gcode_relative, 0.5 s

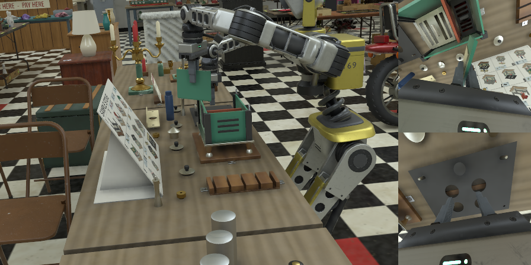R 341 -350 80, 0 0 -100, 0 -100 0, 52. L 441 34 261, 3 0 -100, 55 83 1, 8. Base. Camera 575 1597 596, -9 -94 -32, -99 11 -6

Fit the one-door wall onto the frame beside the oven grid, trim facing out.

T2 G91 G1 X-71.7 Y-113.2 Z18.1 A0.3 B1.2 C24.9 S0.0
